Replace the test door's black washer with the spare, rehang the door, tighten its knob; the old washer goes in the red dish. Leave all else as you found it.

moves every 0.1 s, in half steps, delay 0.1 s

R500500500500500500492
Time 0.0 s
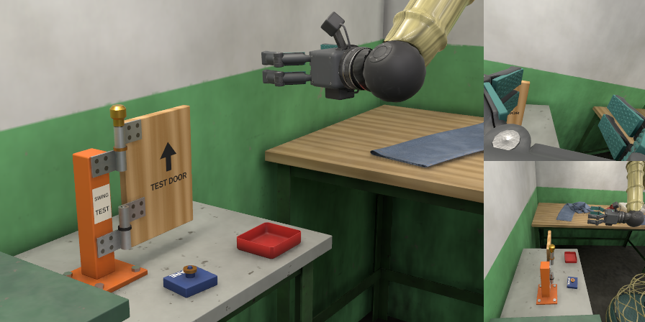C516 R525545561445507583583499556112e630465570

R488498496494502498500
R471496488482506494486
R456494485472508491500
R451494483467508490492
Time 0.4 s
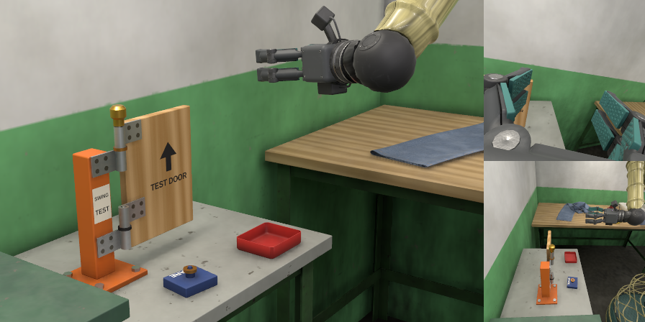C516 R521545560447516584585501553095e629465570

R448496483467510490500
R448496483467510490493
R446496482466508489500
R446496484466508489495
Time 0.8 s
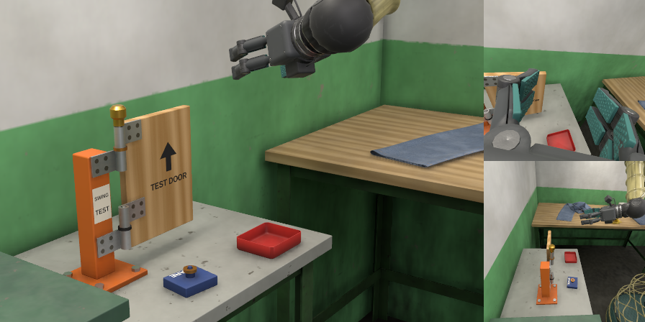C516 R509544556456540580589506546080e624467570

R445498486467508490500
R442500486467508490495
R444500488467508490500
R444502490467510490497
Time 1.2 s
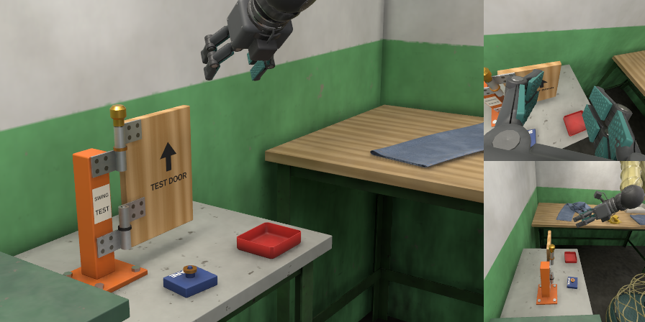C516 R497544553465562570592509537070e616470572

R443504492467510490500
R440504490467508490500
R440504492467508490500
R442506494467508490500
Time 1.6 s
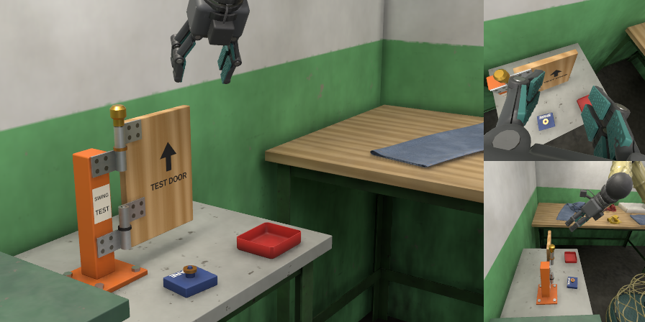C516 R485544550476580555596510528067e605476573

R439508494467510490497
R438510496467510490500
R437510497467510490500
R437510500467508490500
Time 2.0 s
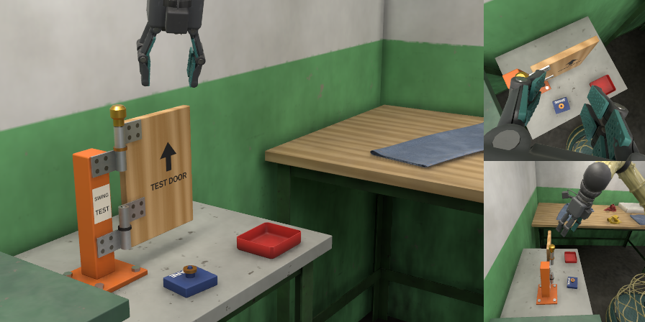C516 R472546549487593534598507518064e592484574

R438510498467508490500
R437510497467510490500
R441510498470510490500
R448510498473508492500
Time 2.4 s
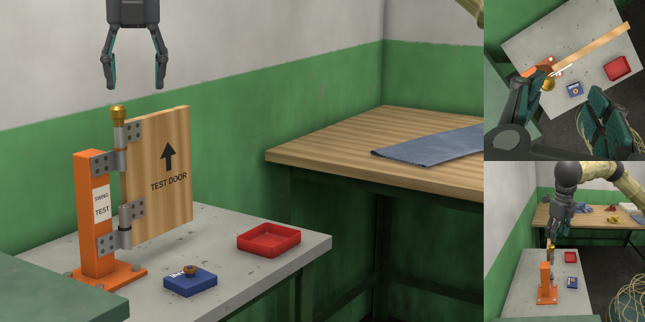C516 R458548549497599510599502510064e578495573

R466506499482504497500
R488502499493502500500
hold
R501498498
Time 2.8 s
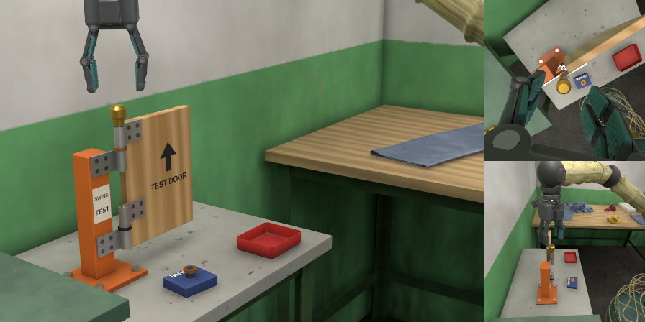C516 R452549548500600499600500507064e570502571

R497500500500500500482
R498516499
R498540496502500501478
R498554496
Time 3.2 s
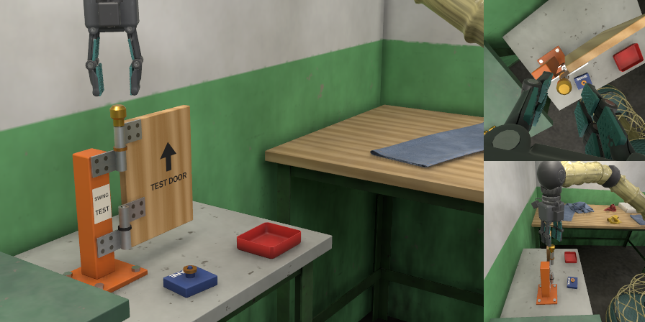C516 R452551548500600499600500507041e570503572

R500552497
R500534497
R501512498
hold
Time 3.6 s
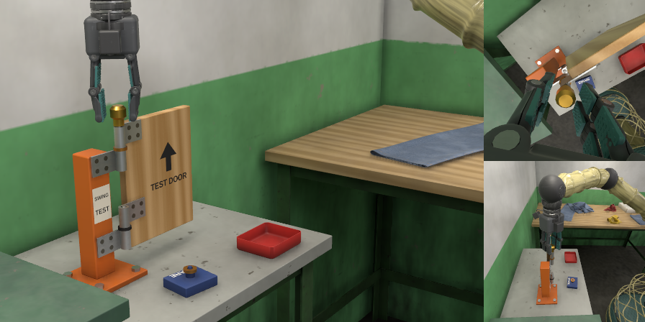C516 R452561548500600500600500507040e569506574

R500500500500500500460
hold
hold
hold
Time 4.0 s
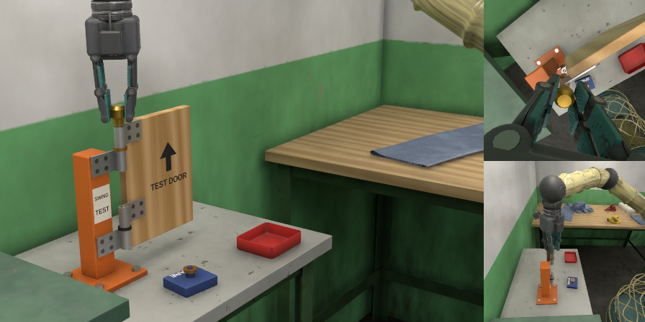C516 R452561548500600500600500507024e569506574

R497500500500500500500
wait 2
R497500500500456500500
R497500500500410500500e495530516
R497498500500392500500
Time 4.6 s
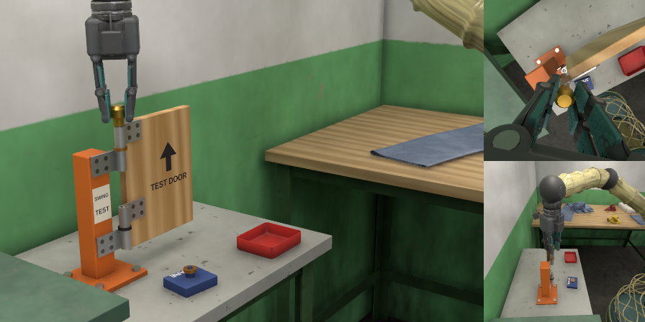C516 R452561548500600500598500519024e569507574

R497498500500390500500
R497500500498392499500
R497500500498392499500
R496500499500392500500
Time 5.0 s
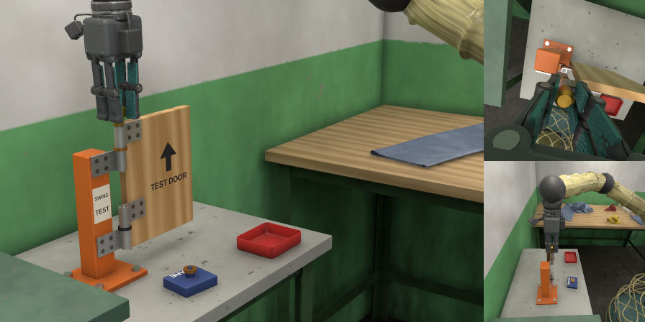C516 R452561548500600500555500584024e568513578

R497500498499392502500
R497500498497392500500
R497500498500392500500
R497500498497394500500e493530510
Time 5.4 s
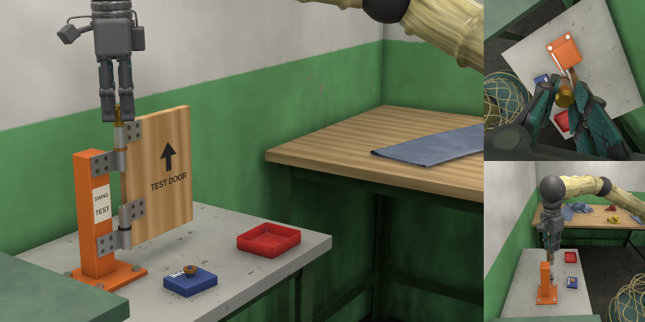C516 R452561548500600500478500598024e567518580

R497500498497396500500
R497500498498396499500
R497500498498396499500
R497500498497398500500
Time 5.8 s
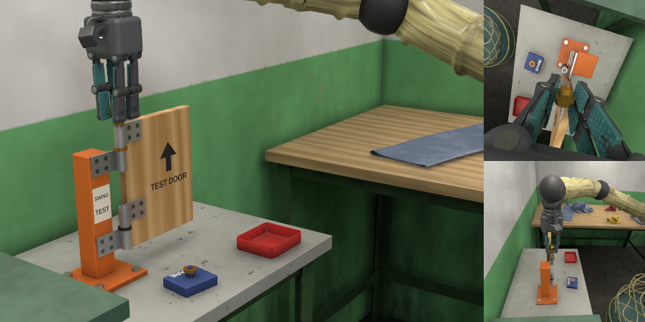C516 R452561548500600501416500554024e566523581

R497500498497398500500
R497498498498396499500
R497498498498396499500
R497496498498398499500e492522501
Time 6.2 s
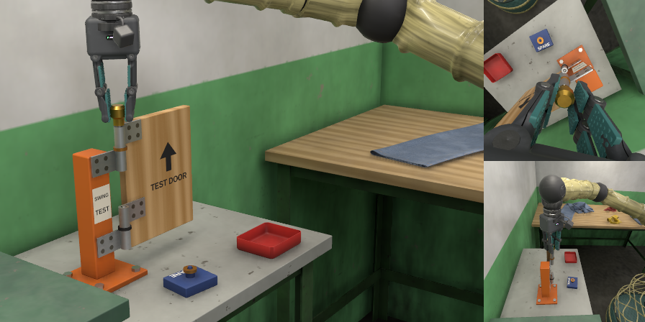C516 R452560548500600501402500481024e565526582

R497494498498398499500
R498494499498396499500
R498492499500396500500
R498490499500398500500
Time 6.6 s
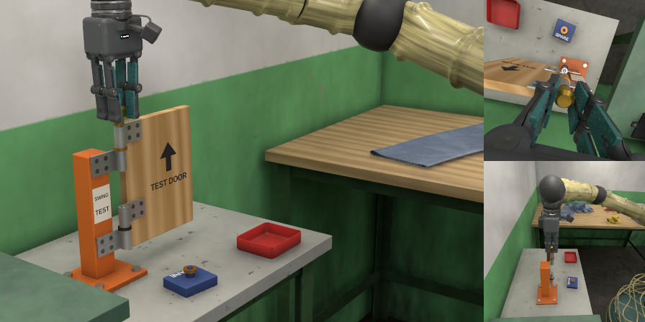C516 R452560548500600500443500418024e564530583

R498490499500398500500
R498488499500412500500
R498488499500452500500
hold
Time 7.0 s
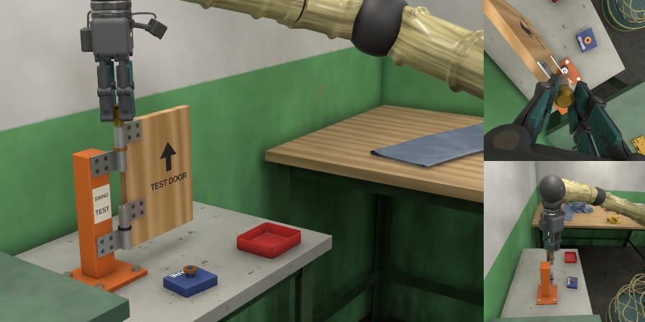C516 R452560548500600500511500401024e563532583

R498488499500498500500
hold
R498490499500498500513
R498496499
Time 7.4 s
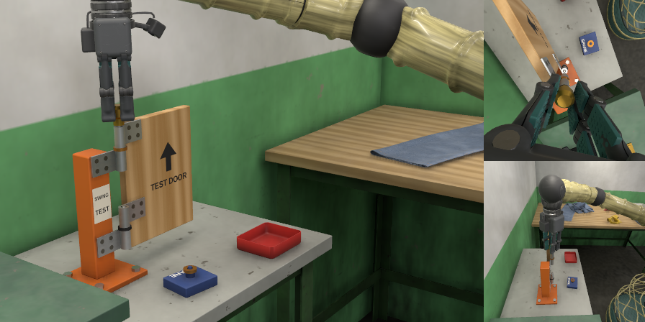C516 R452560548500600500517500401024e563533583

R500502497500516500500e504488498
R498506499500558500500e513458492
R500500500500592500500
R501496498500604500500
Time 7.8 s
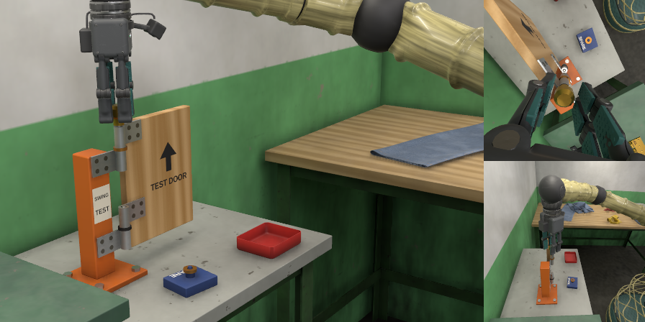C516 R452561548500600500498500400037e564528582

R500500500500606500500
R500500503500606500500
R501498498500606500500
R501500498500604500500
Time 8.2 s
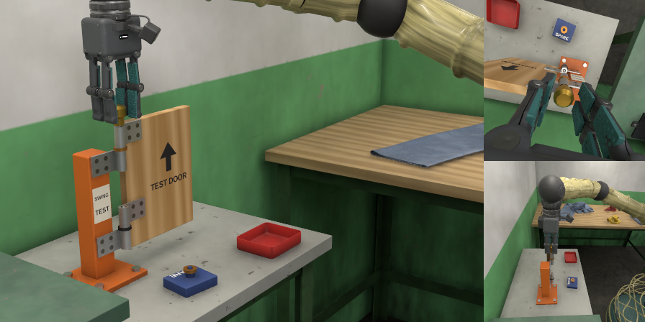C516 R452560548500600500428500431037e566523581

R500500500500604500500
R500498500500606500500
R500498500502606501500
R500498500502606501500
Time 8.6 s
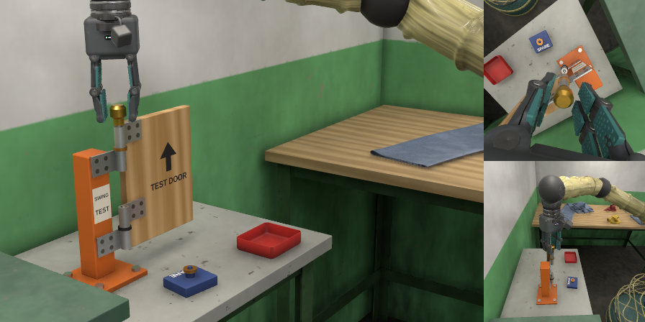C516 R452560548500600500400500503037e567519580

R500500500500606500500
R500500497500606500500
R500498497500606500500
R500498500500604500500
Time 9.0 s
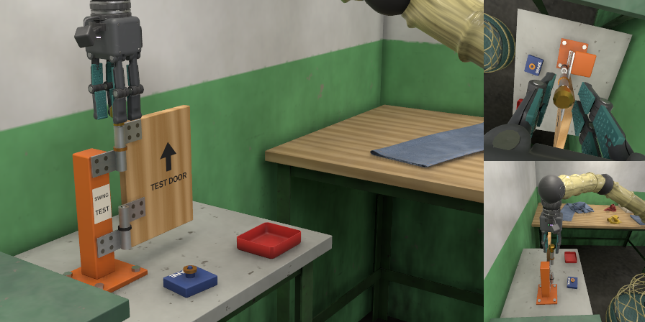C516 R452561548500600500433500574037e568513577

R500498500500604500500
R500500500500606500500e506464482
R500500500502606501500
R503498500502606501500
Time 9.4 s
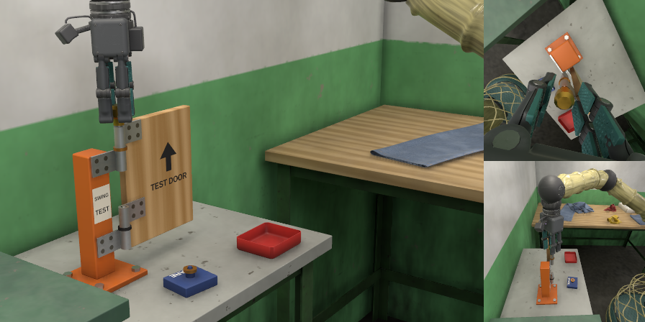C516 R452561548500600500505500600037e569507574

R501498498500606500500
R500498500500606500500
R498498499500608500500
R500500500500610500500
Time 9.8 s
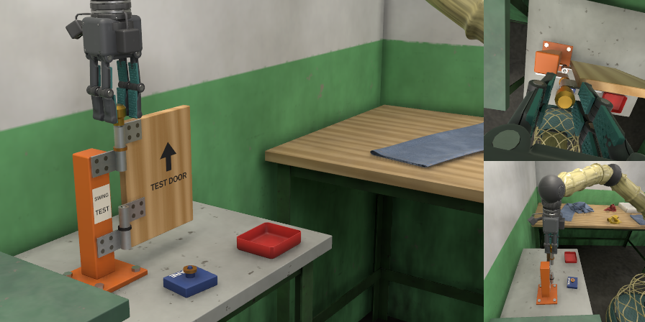C516 R452560548500600500575500566037e570500570

R502498501500610500500
R500500500501610498500
R500498497501612498500
R500498497502612501500
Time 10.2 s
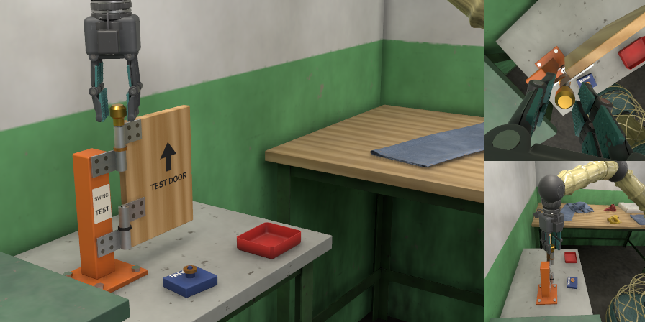C516 R452560548500600499599500489037e570493564

R502498501502610501500
R502498501500592500500
R500500500500550500500
R498500499500516500500
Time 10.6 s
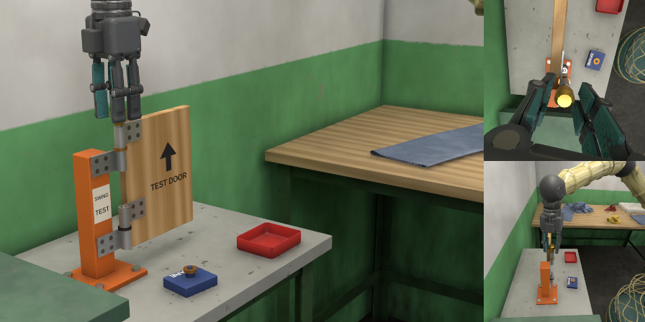C516 R452560548500600500562500422037e571486556

hold
hold
R500500500500498500463
hold
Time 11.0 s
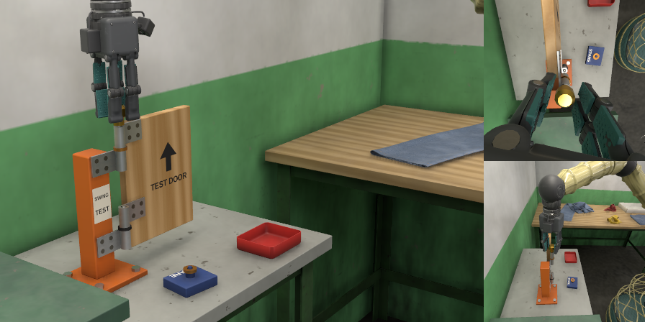C516 R452560548500600500557500417037e570486555

hold
hold
R500500500500484500500
R500500500500442500500
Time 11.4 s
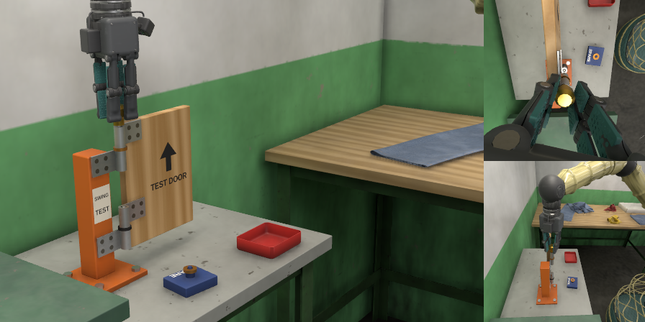C516 R452560548500600500557500418024e570486555

R500500500500406500500
R500500500500394500500
R500500500499392502500
R499500502497390500500
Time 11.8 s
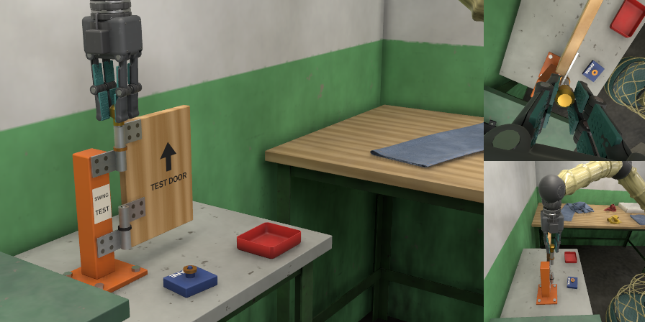C516 R452560548500600500593500463024e570491561

R499500502498390499500
R497500500500390500500
R497500500499390502500
R497500500499392502500
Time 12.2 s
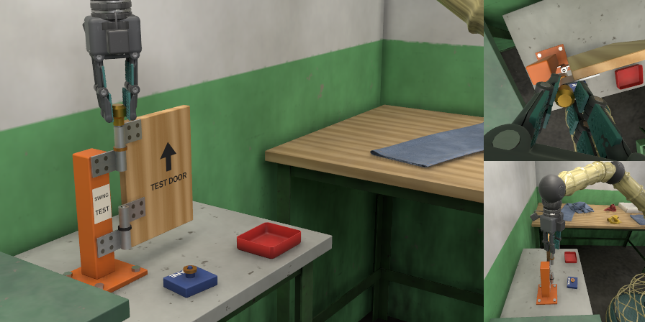C516 R452560548500600500590499543024e570498568

R497500500499392502500
R497500500499390502500
R496500499497390500500
R496500499497392500500
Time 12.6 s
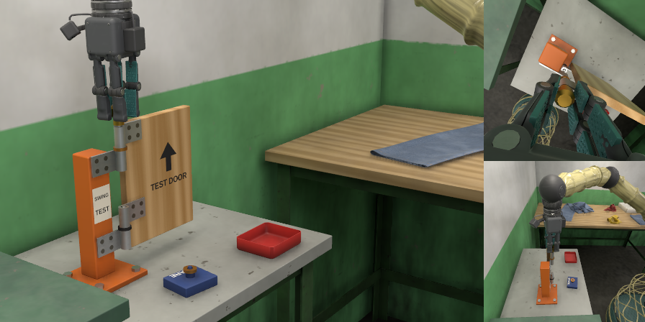C516 R452560548500600501530499595024e569505573

R496500499499392502500
R496500499499392502500
R496500499497396500500
R497500498497396500500
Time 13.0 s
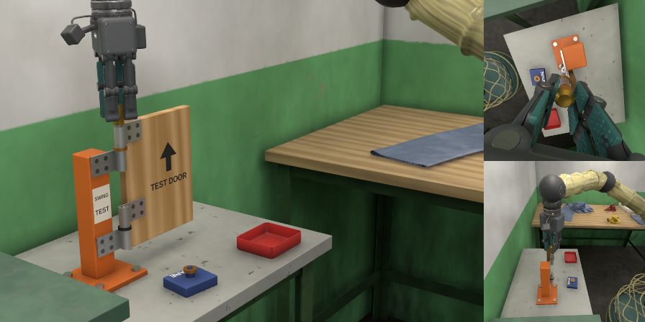C516 R452560548500600501452500588024e568511577

R497500498497396500500
R497500498497396500500
R497500498498396499500
R497498498498396499500
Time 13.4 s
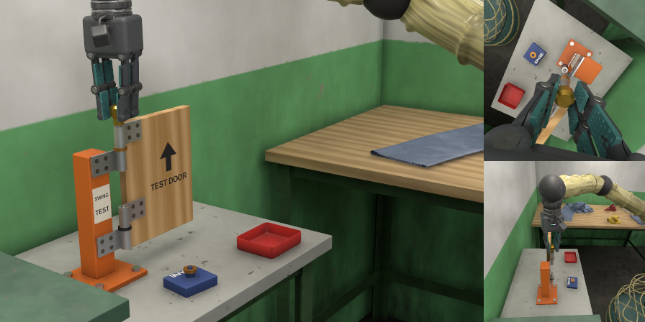C516 R452560548500600500404500529024e567517579

R497498498498396499500
R497496498498396499500
R497494498498396499500
R498494499498396499500
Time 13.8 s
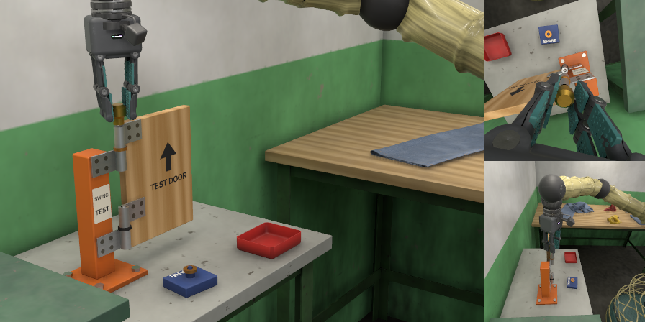C516 R452560548500600501411500454024e566521581

R500492497500396500500
R500490497500396500500
R498490499498396499500
R498488499498422499500
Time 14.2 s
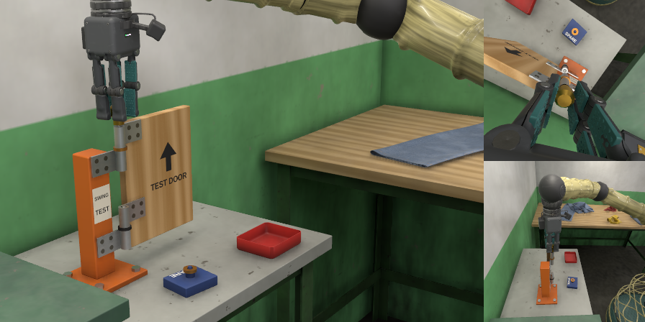C516 R452560548500600501469501405024e565525582

R498488499499464502500
hold
hold
R498494499500500500513
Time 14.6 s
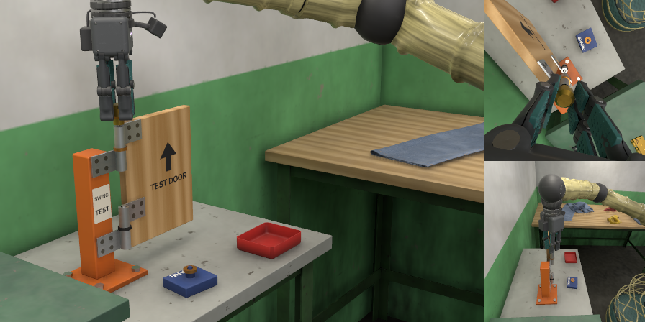C516 R452560548500600500504500400024e565527582

R498498499500508500500
R498500499499544502500e505480496
R501502498500584500500
R501498498500602500500
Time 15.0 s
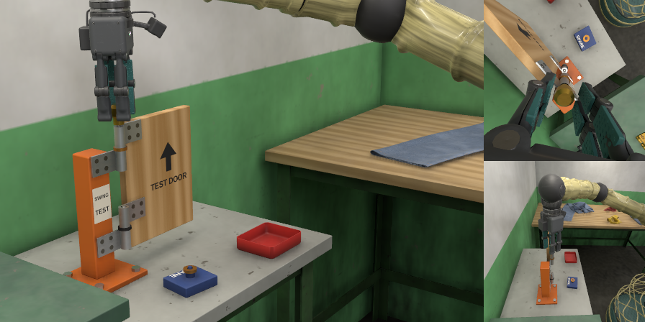C516 R452560548500600500491500400037e565525582

R501500498500606500500
R500500500500606500500
R500498500500606500500
R500498500502606501500
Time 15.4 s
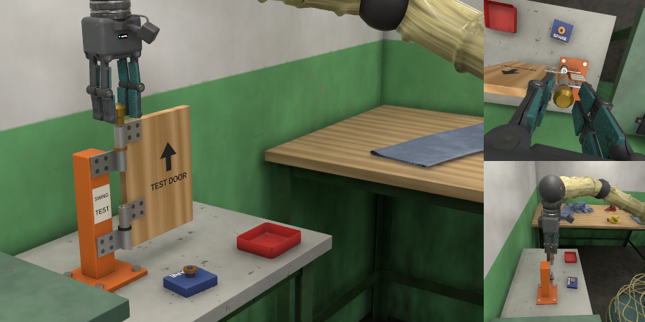C516 R452560548500600500423500436037e566520580

R500500500502606501500
R500498500500606500500
R501500498500606500500
R498498499500606500500
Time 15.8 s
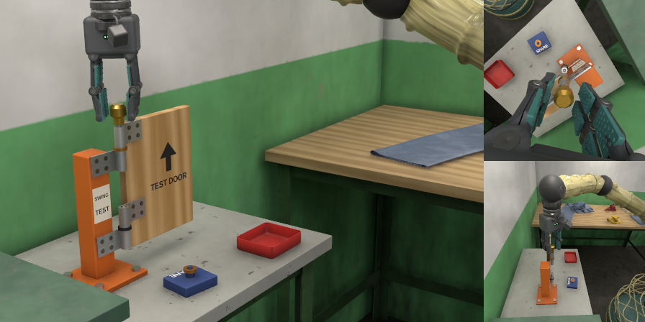C516 R452560548500600500401500511037e567515578

R500498497500604500500
R500500500500604500500
R500498500502606501500
R500498500502606501500
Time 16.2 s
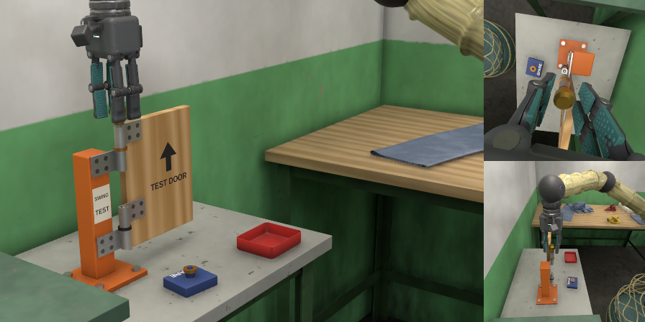C516 R452560548500600500438500578037e568510576

R501498498500606500500
R501500498500606500500
R500498500500606500500
R500498500500606500500e505464474
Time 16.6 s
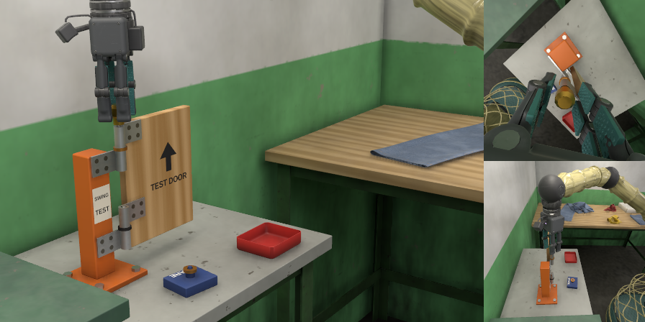C516 R452560548500600500513500599037e569504572

R500498500502608501500
R501498498502608501500
R500498500500610500500
R500500500500612500500
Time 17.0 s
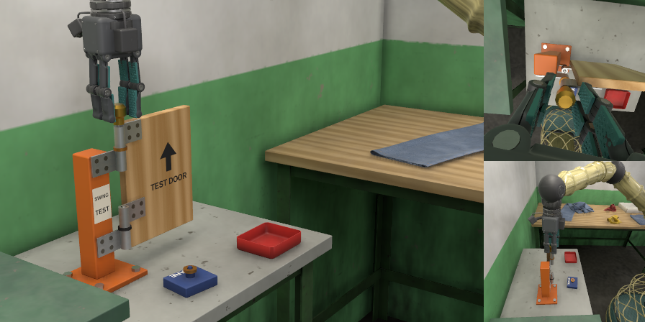C516 R452560548500600500581500559037e570496566

R500500500500612500500
R501498498500610500500
R501498498501610498500
R500500500501610498500
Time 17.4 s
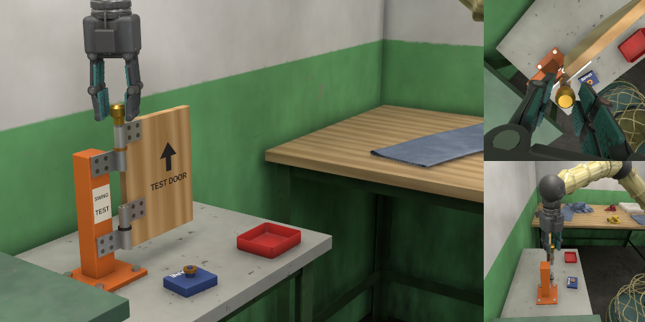C516 R452560548500600499598500480037e571489560

R500500500500610500500
R500498500502600501500e496468452
R500498500502560501500
R500498497500520500500
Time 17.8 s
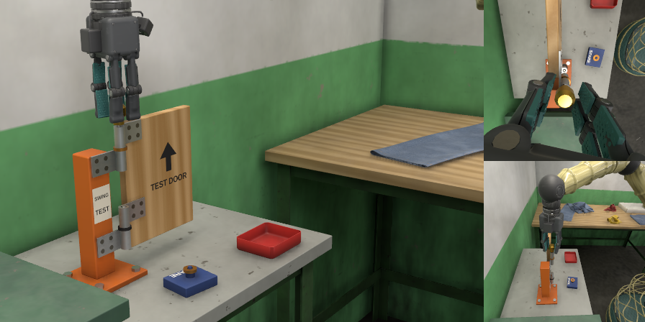C516 R452560548500600500553500415037e570482550

hold
hold
R500500500500500500463
hold
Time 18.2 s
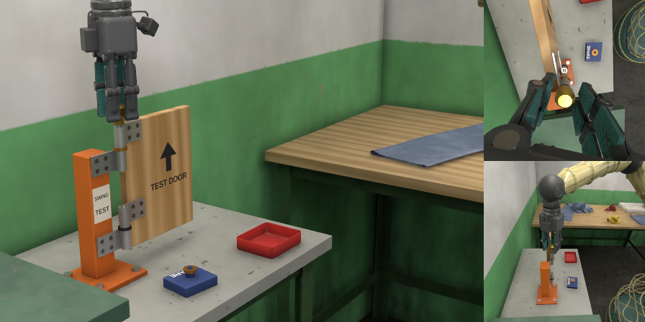C516 R452560548500600500546500411037e570482549

R500500500
hold
R500500500500488500500
R500500500500450500500
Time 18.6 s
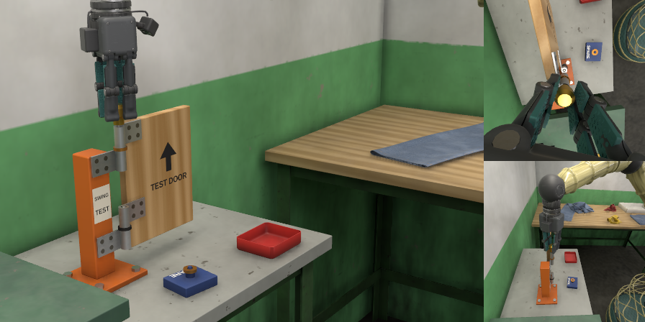C516 R452560548500600500545500411024e570482549

R500500500500410500500
R500500500500392500500
R500500500500390500500
R500500500499390502500
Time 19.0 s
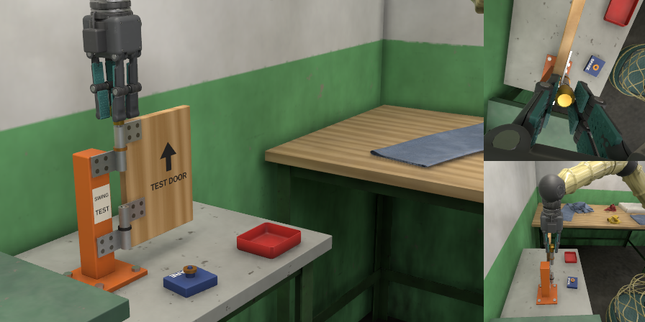C516 R452560548500600500586500449024e570486556

R499500502499390502500
R497500500498390499500
R497500500500390500500
R497500500499390502500
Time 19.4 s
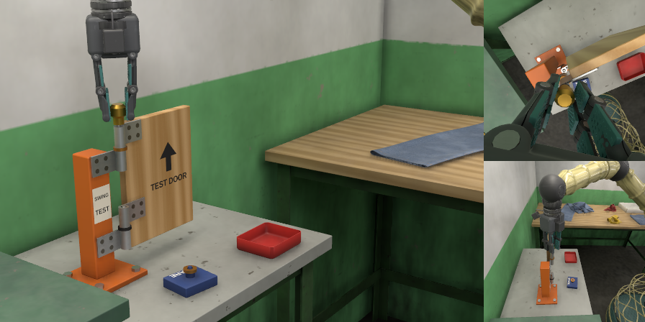C516 R452560548500600500596500528024e570493564

R497500500497390500500
R497500500498390499500
R497500500499390502500
R496500499499392502500
